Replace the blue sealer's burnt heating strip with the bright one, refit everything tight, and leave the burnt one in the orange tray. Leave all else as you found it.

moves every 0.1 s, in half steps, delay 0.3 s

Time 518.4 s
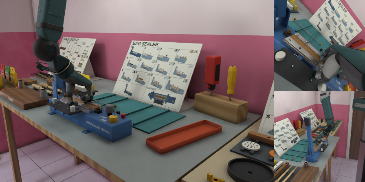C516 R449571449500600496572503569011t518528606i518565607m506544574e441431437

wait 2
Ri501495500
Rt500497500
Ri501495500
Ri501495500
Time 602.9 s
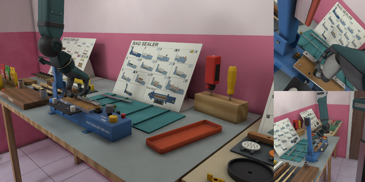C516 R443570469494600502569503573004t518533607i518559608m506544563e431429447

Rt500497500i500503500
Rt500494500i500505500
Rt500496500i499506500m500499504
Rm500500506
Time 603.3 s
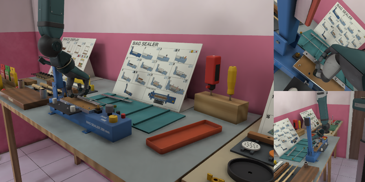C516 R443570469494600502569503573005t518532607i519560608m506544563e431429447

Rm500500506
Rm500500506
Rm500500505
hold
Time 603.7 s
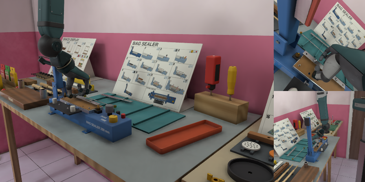C516 R443570469494600502569503573012t518528607i518566608m506544569e431429447

Rm500500502
hold
R501500497m500500501
R509498491497502499500
R520496482497504499500
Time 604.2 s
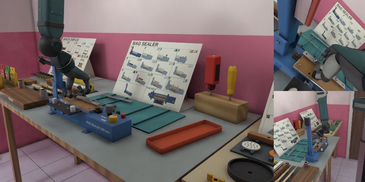C516 R443570469494600502569503573012t518528607i518566608m506544573e431429447

R527496476499506498500
R524500476499506498500
R516504482
R507508492
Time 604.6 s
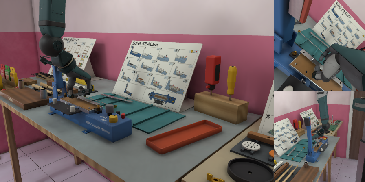C516 R445569466495600501570503571012t518528607i518566608m506544574e432428445

hold
hold
hold
hold
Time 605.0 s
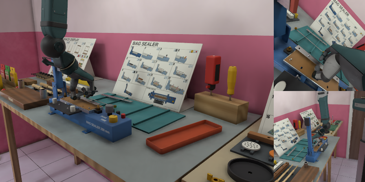C516 R448570463495600501572503570012t518528607i518566608m506544574e435429443

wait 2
Rt500505500i501495500
hold
Ri501495500
Ri500495500
Rt500502500i500495500
Rt500498500i500495500
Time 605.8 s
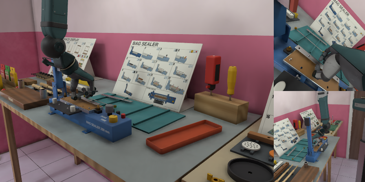C516 R448570463495600501572503570007t518531607i518563608m506544574e435429443

Rt500499499i500498499
Rt500502498i501497497m500500497
hold
Rt500505498i500497498m500500497
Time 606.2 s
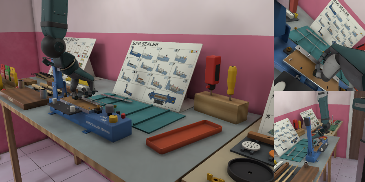C516 R448570463495600501572503570004t518532607i518559609m506544574e435429443

Rm500500497
Rm500500497
Rt500503498i501495498m500500497
R500498500
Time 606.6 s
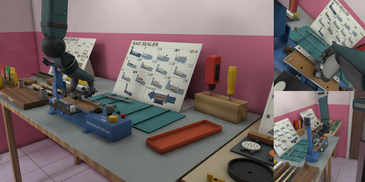C516 R448570463495600501572503570004t518532607i519559608m506544571e435429443

R500496500m500500497
R500494500
R500492500
R500490500m500501498
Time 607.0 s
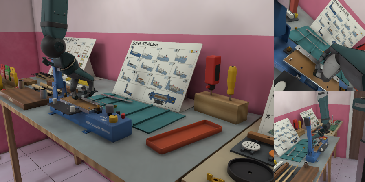C516 R448570463495600501571503570004t518532607i518559608m506544568e435429443

R499490498
R499492498
hold
hold
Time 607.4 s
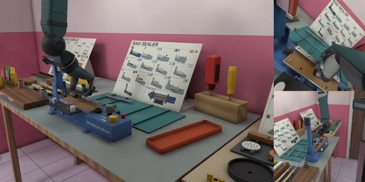C516 R448569464495600501571503570004t518532607i518559608m506544565e435427443

hold
R505488502
R512478507500500500500
R526480519500502500500
R541490527
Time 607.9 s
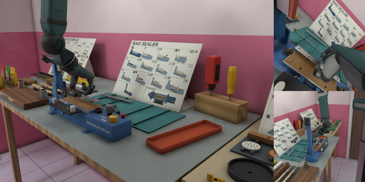C516 R448568463495600501572503570004t518532607i518559608m506545564e435426443

R554498541500502500500
R559502550500502500500
R556504558
R551504562
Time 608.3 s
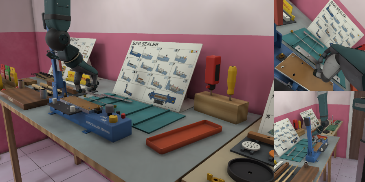C516 R454565468496600500572503569004t518532607i518559608m506545564e436423442

R544508565500496500500
R537512569
R523516573501494497500
R511522575503492496500
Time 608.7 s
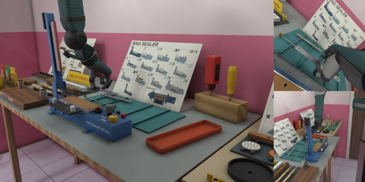C516 R464565478495600501573503569004t518532607i518559608m506545564e436426442

R499526573503490496500
R489530571503490496500
R487532561504490498500
R485536549504492498500
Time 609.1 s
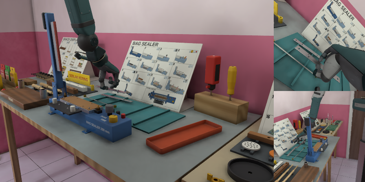C516 R470569493496600501570502572004t518532607i518559608m506545564e433434445

R489534534
R495528522502496499500
R498516510
R499506503
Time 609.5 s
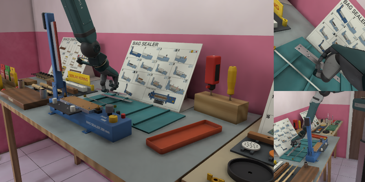C516 R468576505497600502565501576004t518532607i518559608m506545564e429445447

hold
hold
R500510500
R500520500
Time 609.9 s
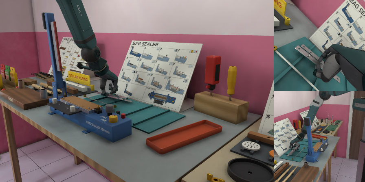C516 R467580508497600502563500577004t518532607i518559608m506545564e427451447

R500526500
R500522500
hold
hold
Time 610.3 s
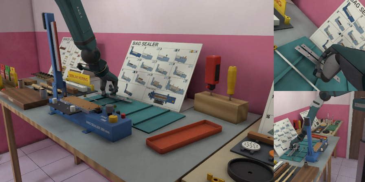C516 R467582508497600502563500577004t518532607i518559608m506545564e427453447

R502500499
hold
hold
hold
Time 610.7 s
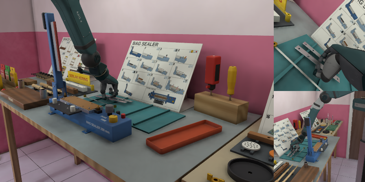C516 R467585508497600502563500577004t518532607i518559608m506545564e426457446

Rt500502499i501497499
Rt500501500i500499500
Rt500498500i500502500
Rt500496501i499504500
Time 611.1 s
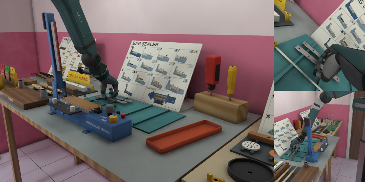C516 R467585508498600502563500577004t518532607i518559608m506545564e426457446

Rt500493501i499508500m500500502
Rt500497500i499506500m500499505
Ri500503499m500500506
Ri500501499m500500506
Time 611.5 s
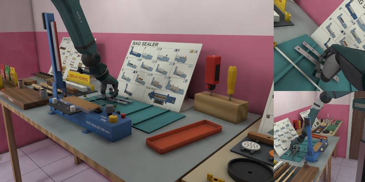C516 R468585508498600502563500577010t518529607i518563609m506545565e426457446

Rm500499505
hold
hold
R500492500m500500501
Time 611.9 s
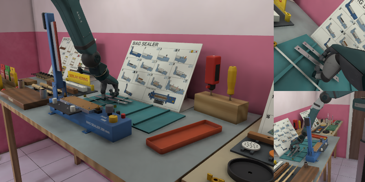C516 R468585508498600502563500577012t518528607i518566608m506544571e426457446

R500484500
R500478500
R500476500
R498472496
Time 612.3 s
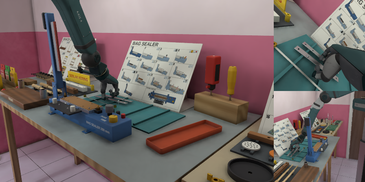C516 R467583508498600502563500577012t518528607i518566608m506543574e427455447

R499466494500502500500
R500462491
R501464488
R501476493
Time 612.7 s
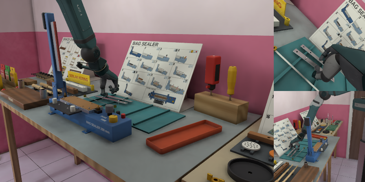C516 R467579508498600503563500577012t518528607i518566608m506543574e427450447

hold
hold
hold
Rt500499501i500501503
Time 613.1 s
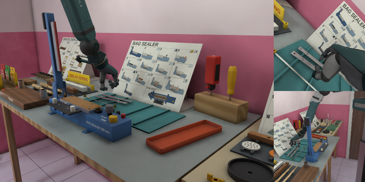C516 R468573506498600503564499577012t518528607i518566608m506543574e429442448

Rt500493508i498509511
Rt501480516i497523517
Rt501470516i498532513
Rt500470509i500526506
Rt498478501
Rt497489499i501507499
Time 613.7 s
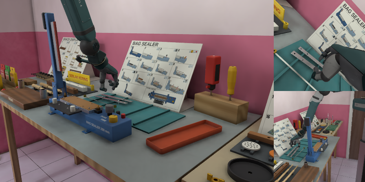C516 R468573506498600502564500577032t518516619i515583623m506543574e429442448

Rt497495499
hold
R499498498t499504501i499496501
R499492485t500511501i500487501
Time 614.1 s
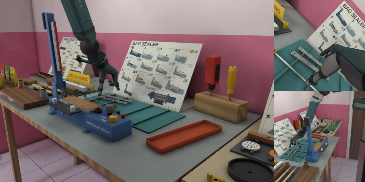C516 R468573506498600502564500577070t516489623i516604624m506543574e429442448

R503484468499502498500t500513501i500487501
R504478452499504498500t500512500
R504474443497504499500t500511500i500492499
R504474438497504499500t500512500i500490500
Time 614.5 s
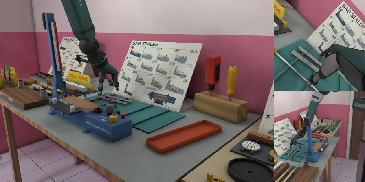C516 R467572504498600502564500577059t515495625i515595626m506543574e429441448

R504476438497504499500t500513500i500489500
R503478437497506499500t500511500i500488500
R502480435497506499500t500510500i500488500
R501482436499508498500t500509500i500488500
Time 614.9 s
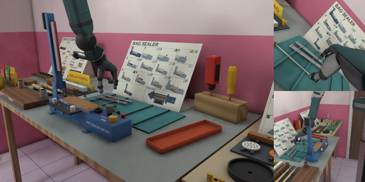C516 R468566491499600501567499574036t515512625i516581626m506543574e433430445

R500486434500508500500t500509500i500494500
R500490434498510501500t500509500i500494500
R502492433498510501500t500502499i500495499
R499492432500510500500t500501500i500497500
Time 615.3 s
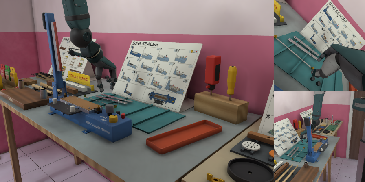C516 R468562480500600501570499571019t515522625i516569626m506543574e436425442

R499492432500510500500t500502499i500497499
R499494432500510500500t500501500i499500500
R499496432498512501500t500502499i500497499
R498498430498512501500t500501500i500501500
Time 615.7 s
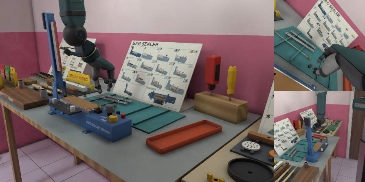C516 R468561466500600501575499566013t515526624i516564625m506543574e440421437

R497500433500512500500t500502500i500498500
R495504434500512500500t500505499i500495499m500500497
R494508432500512500500
R495514443500512500500t500500501i500502501m500500501
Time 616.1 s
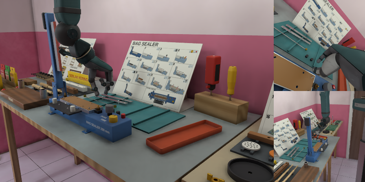C516 R467560452500600500580500560010t515528624i516563625m506543574e444419432

R496520458500508500500i499505501
R497516475
R499508489498502501500t500499500
hold
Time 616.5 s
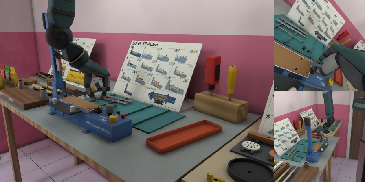C516 R466562440500600501585499553006t515531624i516561625m507543573e448421426

R502500499500500500500
hold
hold
R500510500
R500522500
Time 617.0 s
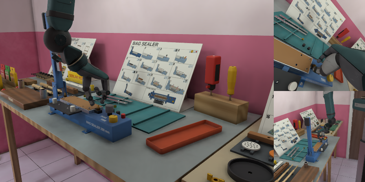C516 R466563438500600500586500552009t515530624i515564625m507543574e450423424

R500528500
R500524500
R500516500
hold
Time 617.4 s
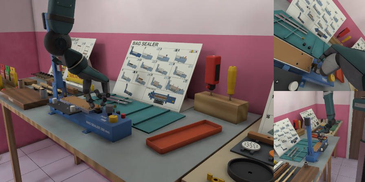C516 R466566438500600500586500552009t515530624i515564625m507543574e450425424

hold
hold
Rt500505500i501495500
hold
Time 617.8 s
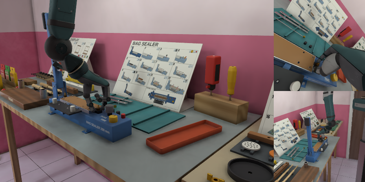C516 R466569438500600500586500552009t515530624i515564625m507543574e450429425

hold
Ri500501500
Rt500504499i500495499m500500499
Rt501506498i501492498m500500497
Rt500506498
Ri501492498m500500497
Rm500500497
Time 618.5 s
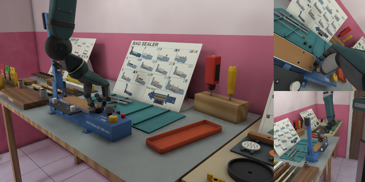C516 R466569438500600500586500552004t515534624i516562626m507543574e450428425

hold
Rm500500498
R499500498t500506499i501492498m500500498
R499498498t501507498i502491497m500500498
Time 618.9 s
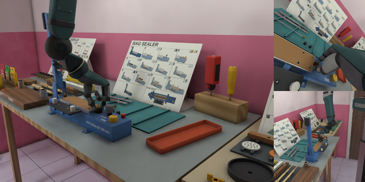C516 R466569438500600500586500552001t515535624i516559625m507544570e450428425

R500494500t501508498i502490497m500500497
R498490501t501510497i502489496
R498488501
R500486500t501512496i502487495m500501498
R500486500
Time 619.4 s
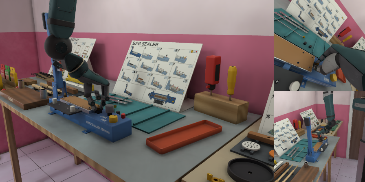C516 R466568438500600500586500552000t516536624i516558625m507544567e450427424

R498484501
R498486501t500512496i502488496m500500498
R500488500
R500492500
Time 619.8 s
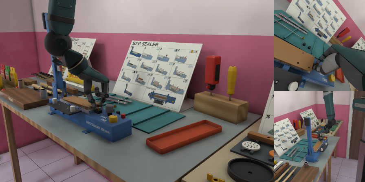C516 R466566438500600500586500552000t516536624i516558625m507545565e450425424

hold
hold
R504500505
R506500508
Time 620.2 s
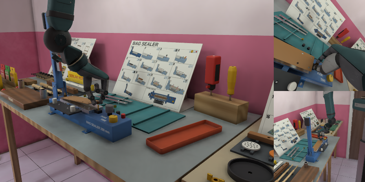C516 R466563438500600500586500552000t516536624i516558625m507545563e450423424

hold
R501500502
R500502500
R500504500
